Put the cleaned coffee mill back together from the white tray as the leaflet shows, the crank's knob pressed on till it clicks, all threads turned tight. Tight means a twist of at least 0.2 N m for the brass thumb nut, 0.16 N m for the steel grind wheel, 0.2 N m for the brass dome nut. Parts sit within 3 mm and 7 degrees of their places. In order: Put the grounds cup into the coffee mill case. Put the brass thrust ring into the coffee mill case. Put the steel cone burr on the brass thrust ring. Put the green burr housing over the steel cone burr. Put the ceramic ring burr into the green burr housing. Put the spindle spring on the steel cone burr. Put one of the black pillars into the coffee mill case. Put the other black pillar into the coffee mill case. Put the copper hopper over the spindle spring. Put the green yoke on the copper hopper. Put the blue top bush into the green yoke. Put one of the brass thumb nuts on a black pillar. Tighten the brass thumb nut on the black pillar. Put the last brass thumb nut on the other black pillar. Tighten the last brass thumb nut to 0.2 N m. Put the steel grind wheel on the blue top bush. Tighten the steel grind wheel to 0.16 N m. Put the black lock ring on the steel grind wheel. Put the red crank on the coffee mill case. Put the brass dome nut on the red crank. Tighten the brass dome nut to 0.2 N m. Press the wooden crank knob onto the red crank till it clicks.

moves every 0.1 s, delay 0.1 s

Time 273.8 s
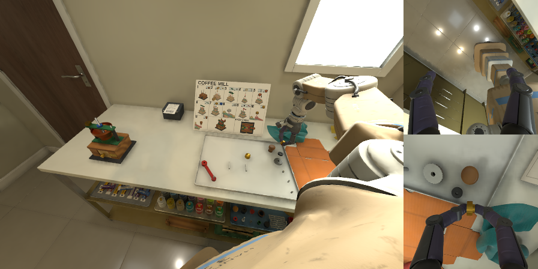C542 R605632381501600500483500599007t500488645i500511645e595543331 L395538245500600500581500559126t500575646i500426647e412474190 E464542

R483495473500467500500
R480497472500466501500
R479498472499466501500
R477499471499465500500
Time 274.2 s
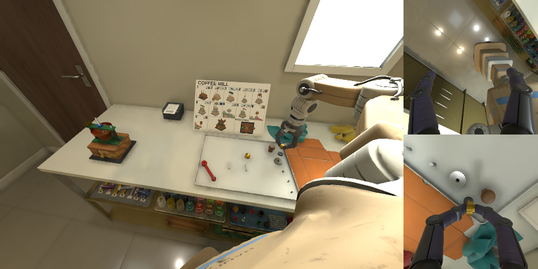C542 R598630372501600501442500582007t500488645i500511645e607542322 L395538245500600500581500559126t500575646i500426647e412474190 E464542

R476500470499466500500
R473501468500467501500
R471502467500467501500
R470502467499467501500
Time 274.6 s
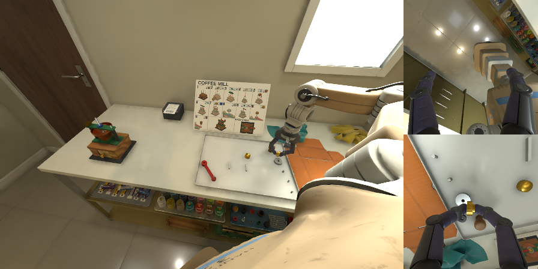C542 R588631360501600501410500544007t500488645i500511645e612543316 L395538245500600500581500559126t500575646i500426647e412474191 E464542

R471503469499469500500
R477508477499477500500
R485513485499486501500
R493517492500493501500
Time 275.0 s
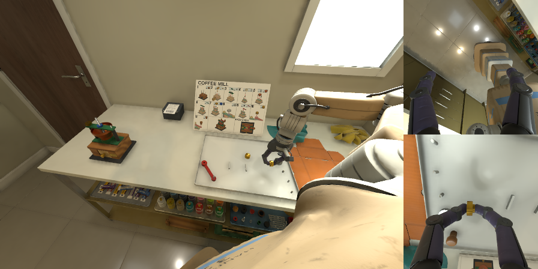C542 R577633348501600501400501503007t500488645i500511645e613543315 L395538245500600500581500559126t500575646i500426647e412474191 E464542

R498518496
R500514498
R500509499
hold
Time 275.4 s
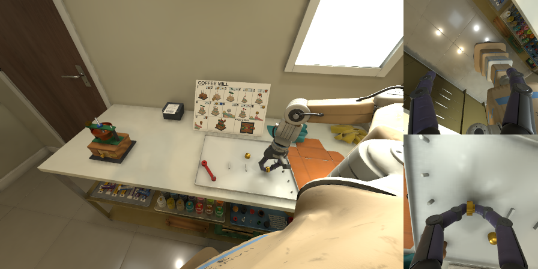C542 R575641346500600501400500496007t500488645i500511645e611544317 L395538245500600500581500559126t500575646i500426647e412474191 E464542

hold
hold
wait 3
R499499500
hold
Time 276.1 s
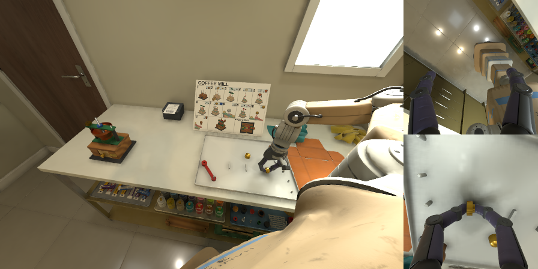C542 R575642346500600501400500496007t500488645i500511645e611544317 L395538245500600500581500559126t500575646i500426647e412474191 E464542

hold
R500498498
Rt500511495i500485494
R500498499499500500500t500504498i500495498
Rt500499500i500501500
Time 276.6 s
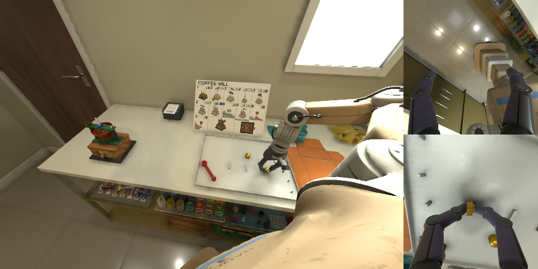C542 R575642346500600501400500496007t500488645i500512646e611544317 L395538245500600500581500559126t500575646i500426647e412474191 E464542

R499498499t500497500i500503500
R498498499t500495500i500504499
R496497498t500482500i500517500
R495496498t500481500i500520500
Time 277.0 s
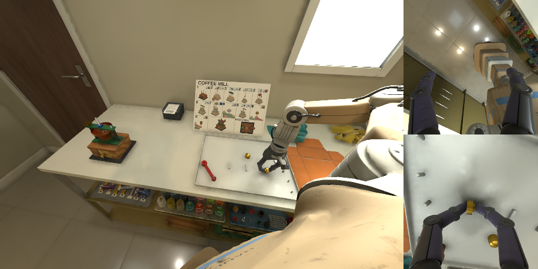C542 R574642346500600500400500496015t500483645i500515646e610544318 L395538245500600500581500559126t500575646i500426647e412474191 E464542

R495496498t500486501i500515501
R495496499
R494496499
R494496498
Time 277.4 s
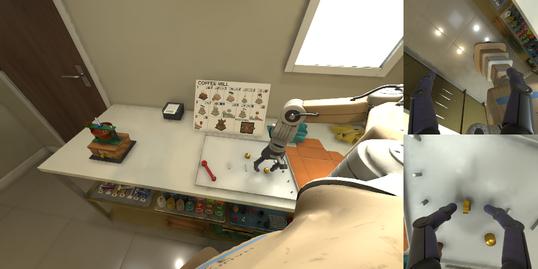C542 R572641346500600500400500496049t500466646i500532647e610544319 L395538245500600500581500559126t500575646i500426647e412474191 E464542

R493496498
R493497498
R494497498
R495497498
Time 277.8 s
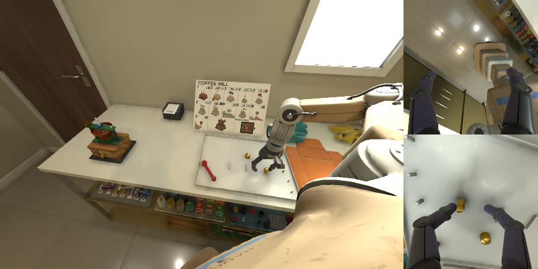C542 R570640346500600500400500496049t500466646i500532647e608544320 L395538245500600500581500559126t500575646i500426647e412474191 E464542

R494496499
R494496499
R497496499
R499496498
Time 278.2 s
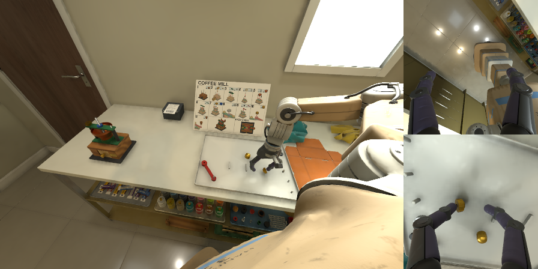C542 R568639346500600500400500496049t500466646i500532647e607544321 L395538245500600500581500559126t500575646i500426647e412474191 E464542

R503495498
R506494499
R507494499
R507496500
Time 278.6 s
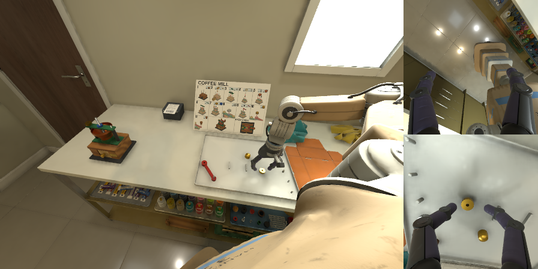C542 R569638346500600500400500496049t500466646i500532647e608543320 L395538245500600500581500559126t500575646i500426647e412474191 E464542

R505497500
R503498499
R502498499
hold
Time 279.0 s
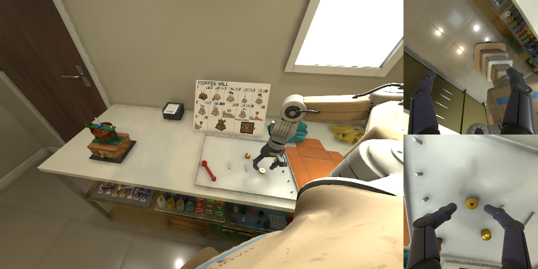C542 R571637346500600500400500496049t500466646i500532647e610543319 L395538245500600500581500559126t500575646i500426647e412474191 E464542

hold
hold
R498505499t500506500i500495500
R497511500
R497512500t500501500i500499500
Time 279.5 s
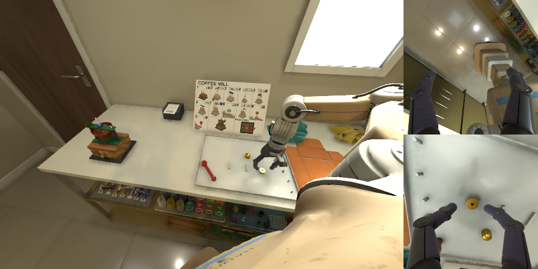C542 R571638346500600500400500496048t500467646i500532647e609543319 L395538245500600500581500559126t500575646i500426647e412474191 E464542

R499509499t500505498i500492498
Rt500502500i500498500
R500500498t500502500
hold
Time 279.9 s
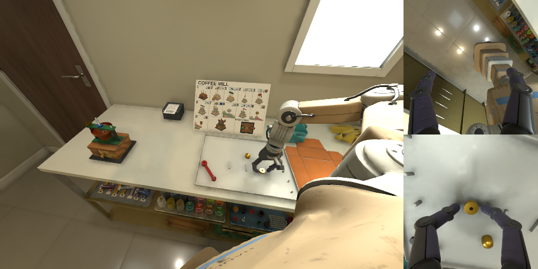C542 R571643346500600500400500496036t500473645i500525646e608544321 L395538245500600500581500559126t500575646i500426647e412474191 E464542

hold
Rt500506500i500494500
Rt500502499i500497499
Rt500509497i500487496
Rt500505500i500495500
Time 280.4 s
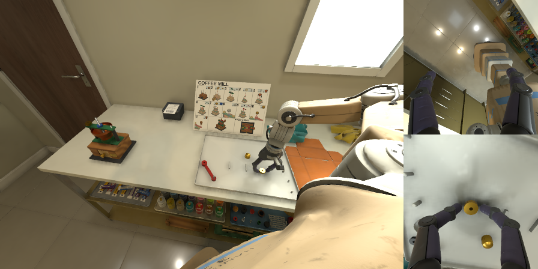C542 R570643346500600500400500496030t500476646i500523646e608544321 L395538245500600500581500559126t500575646i500426647e412474191 E464542

Rt500503501i500498501
Rt500499501i500499501
R500499499t500507497i500486495
Rt500516493i500475489
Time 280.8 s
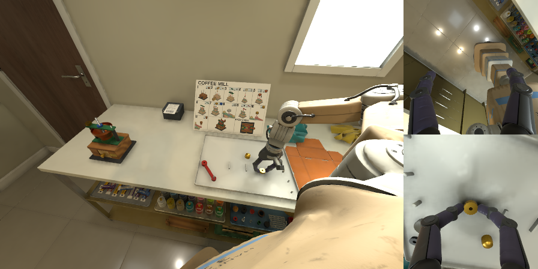C542 R570643346500600500400500496023t500480646i500519646e608544321 L395538245500600500581500559126t500575646i500426647e412474191 E464542

R500498499t500518492i500474487
R500494499t500520492i500473487
R499490499
R497489499500497500500
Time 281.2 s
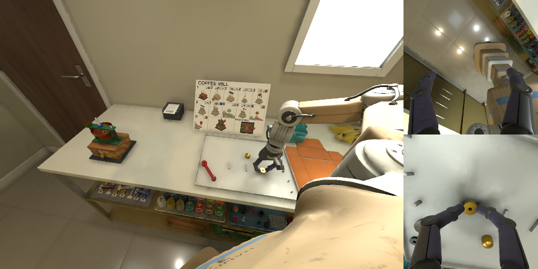C542 R570642346500600500400500496018t500481645i500516645e608544321 L395538245500600500581500559126t500575646i500426647e412474191 E464542

R494490500500492500500
R488489501500482499500
R481486502500472500500
R477485503500467500500
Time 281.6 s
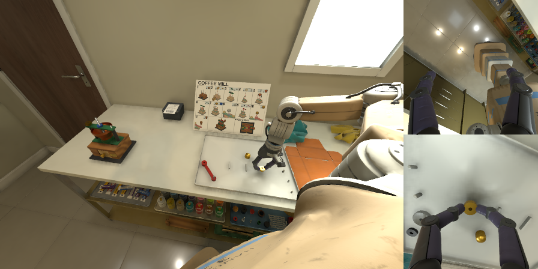C542 R568638347500600500401500484018t500482645i500516645e607544322 L395538245500600500581500559126t500575646i500426647e412474191 E464542

R476485503500465500500
R475485503500464500500
R476484503500465500500e482493515
R476484503500465500500e481492516
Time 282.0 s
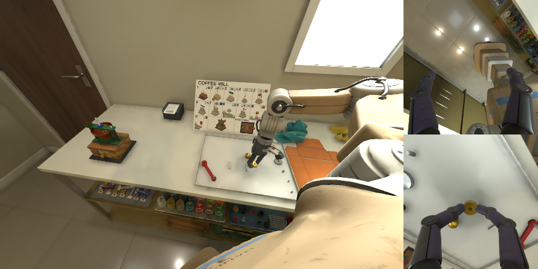C542 R558633349500600500421500439018t500482645i500516645e601543327 L395538245500600500581500559126t500575646i500426647e412474191 E464542

R476485503500465500500e481491515
R476485503500465500500e480489513
R476484503500466500500e477488512
R475484504500465500500e478483512
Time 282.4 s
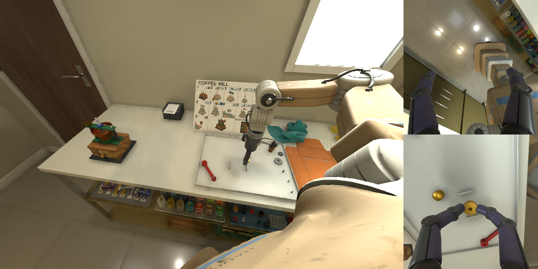C542 R548627350500600500461500408018t500482645i500516645e594539332 L395538245500600500581500559126t500575646i500426647e412474190 E464542

R476485503500465500500
R475484503501464500500e477482509
R476485503500465500500e477482508
R476484504500465500500
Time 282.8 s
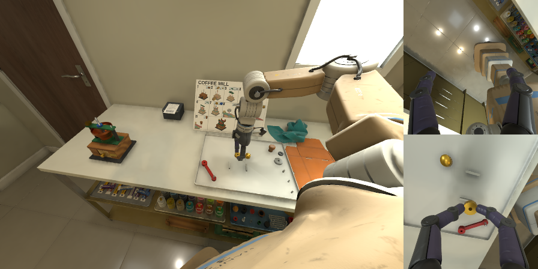C542 R538621352500600500511500401018t500482645i500516645e584532336 L396538245500600500581500559126t500575646i500426647e412474191 E464542

R476484503500465500500
R475485502500465500500
R473483503500464501500
R472482504501465501500
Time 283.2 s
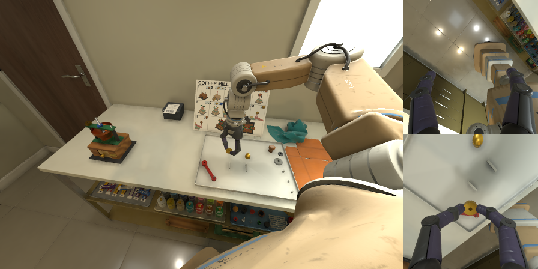C542 R528615354501600500559499419018t500482645i500516645e575527339 L396538245500600500581500559126t500575646i500426647e412474190 E464542

R471481504501465501500
R471482504500465500500e469484500
R471482505500465500500
R471481505500464500500
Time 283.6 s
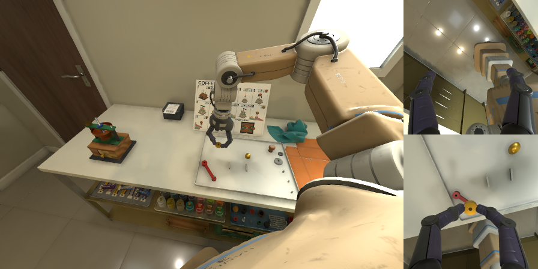C542 R514607357500600500593500463018t500482645i500516645e561519339 L396538245500600500581500559126t500575646i500426647e412474190 E464542

R470481504500464500500
R471482503501465500500
R471482504501465501500
R471482504500465501500
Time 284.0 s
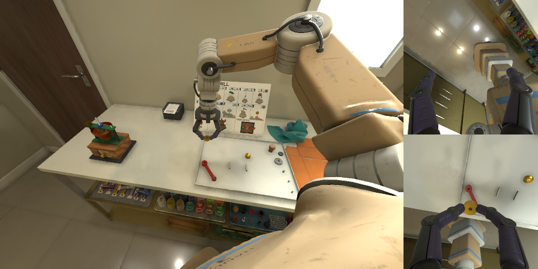C542 R504601359500600500600500507018t500482645i500516645e551515338 L396538245500600500581500559126t500575646i500426647e413474190 E464542

R471482504500465500500
R471481504501464500500
R473482504501466500500
R477485503500471501500
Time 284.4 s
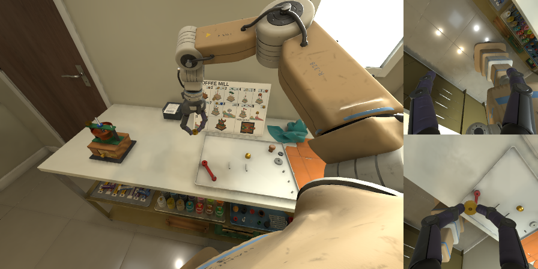C542 R491594361500600500584500554018t500482645i500516645e538511334 L396538245500600500581500559126t500575646i500426647e413474190 E464542

R483488502500478501500
R492493501501488500500
R497497500501495500500
R501499499
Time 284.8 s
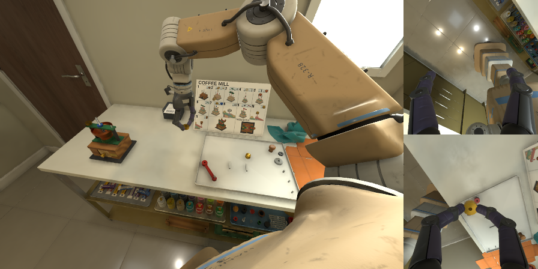C542 R484589362500600500562500578018t500482645i500516645e529508329 L396538245500600500581500559126t500575646i500426647e413474190 E464542

hold
hold
hold
R502499499
R503500498
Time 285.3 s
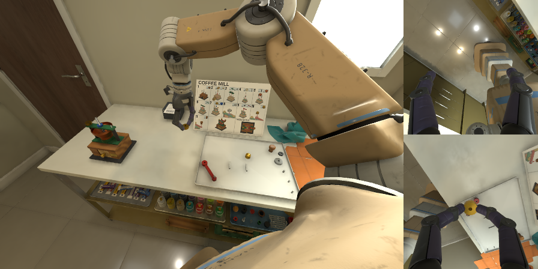C542 R484590362499600501561500579018t500482645i500516645e529508329 L396538245500600500581500559126t500575646i500426647e413474190 E464542

hold
hold
hold
B501501500
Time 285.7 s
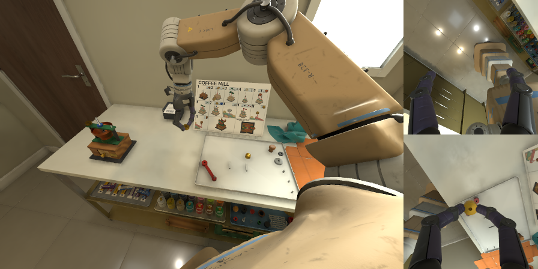C542 R484590362499600501561500579018t500482645i500516645e529508330 L396538245500600500581500559126t500575646i500426647e413474190 E464542

B504504500
B510510500
B517516500
B523522500
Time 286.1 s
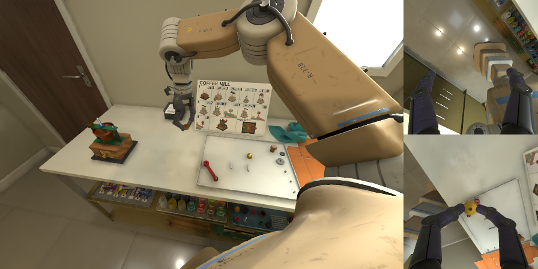C542 R484590363499600501561500579018t500482645i500516645e529509330 L395538245499600500581501559126t500575646i500426647e413474190 E464542

R498499499499500499500 B529526500
B533531500
R501498499500500500500 B537535500
R501498498 B541539500
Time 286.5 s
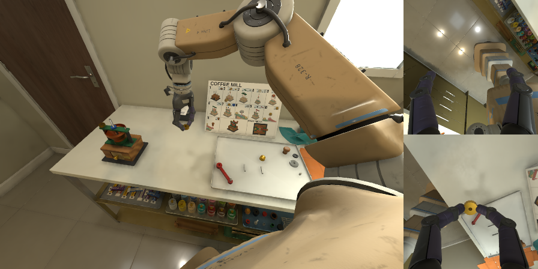C542 R484590363500600500561500579018t500482645i500516645e530509329 L395538245500600500581500559126t500575646i500426647e415474190 E464542

B544541500
B546543500
B546543500
B545543501
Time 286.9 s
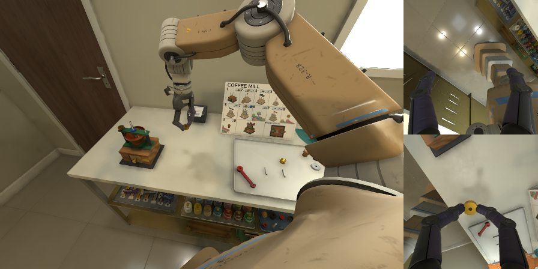C542 R484590363500600500561500579018t500482645i500516645e532509329 L396538245500600500581500559126t500575646i500426647e416474190 E464542

B543541501
B541539500
B539536500
B535532500
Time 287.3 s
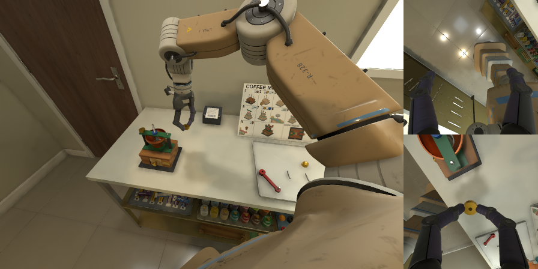C542 R484590362500600500562500579018t500482645i500516645e532509329 L396538245500600500581500559126t500575646i500426647e416474189 E464542

B530528500
B523523500
B518517500
B512511500
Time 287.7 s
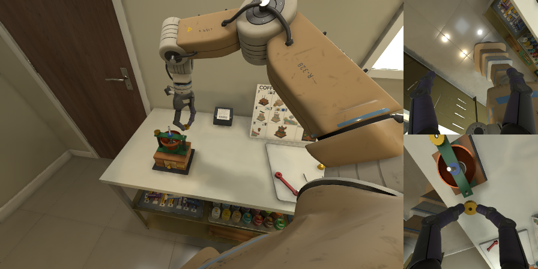C542 R485590362500600500561500579018t500482645i500516645e531508329 L396538245500600500581500559126t500575646i500426647e415474189 E464542

hold
hold
hold
hold
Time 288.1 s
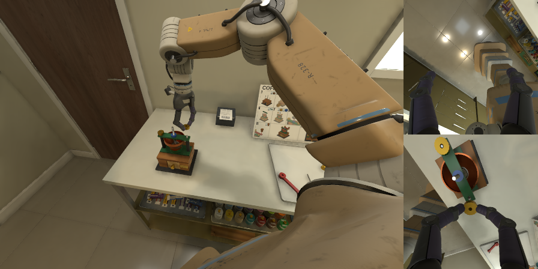C542 R484590362500600500562500579018t500482645i500516645e529508330 L396538245500600500581500559126t500575646i500426647e413474190 E464542

hold
hold
hold
hold
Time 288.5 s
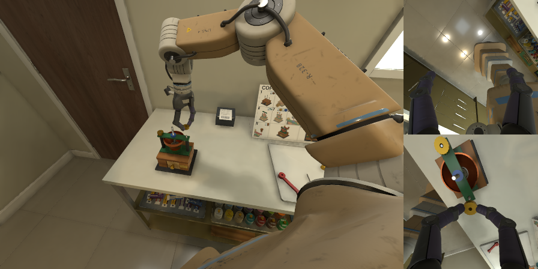C542 R484590362500600500561500579018t500482645i500516645e529509329 L396538245500600500581500559126t500575646i500426647e413474190 E464542

R501507498
R500516497
R500519497500500501500
R501515498
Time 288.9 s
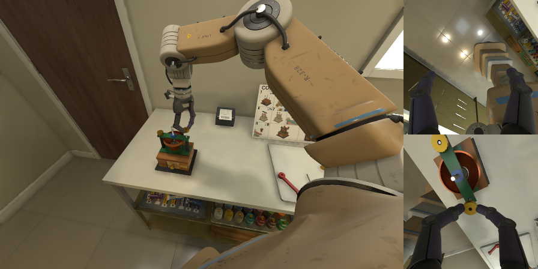C542 R484595362500600500561500579018t500482645i500516645e529511331 L396538245500600500581500559126t500575646i500426647e413474190 E464542

R501511499
R501507499
R501503499
hold
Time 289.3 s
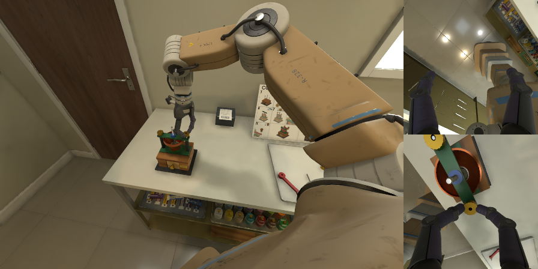C542 R484599362499600500562501579018t500482645i500516645e530513332 L396538245500600500581500559126t500575646i500426647e413474190 E464542

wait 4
R500498499
hold
hold
hold
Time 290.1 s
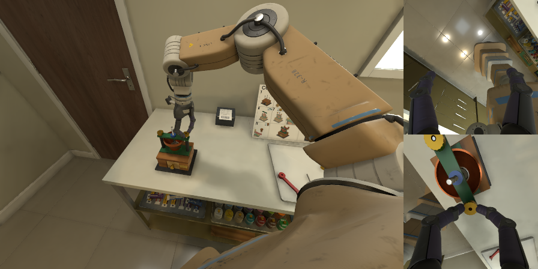C542 R483599362499600500561501579018t500482645i500516645e529514332 L396538245500600500581500559126t500575646i500426647e413474190 E464542

R501501499
R501503499500502500500
R501503499500514500500
R501500498500529500500
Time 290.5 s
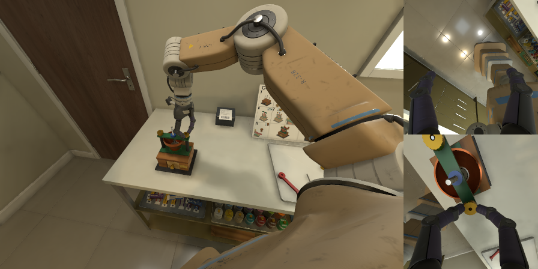C542 R483600362499600500562501578018t500482645i500516645e529514332 L396538245500600500581500559126t500575646i500426647e413474190 E464542

R501498499500544500500
R501499499500553500500
R501499499500556500500e497506501
R501498498500556500500e498503500
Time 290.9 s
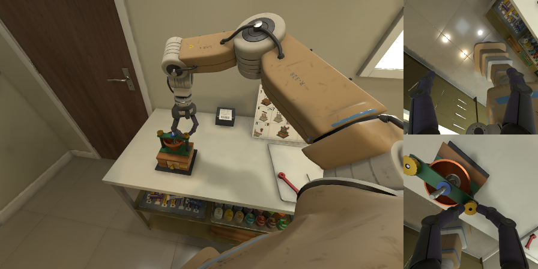C542 R483601362499600500595501532018t500482645i500516645e530517334 L396538245500600500581500559126t500575646i500426647e413474190 E464542

R501498498500557500500e497501499
R501499499500557500500e496499498
R501498498500557500500
R501498498501557500500e496502499
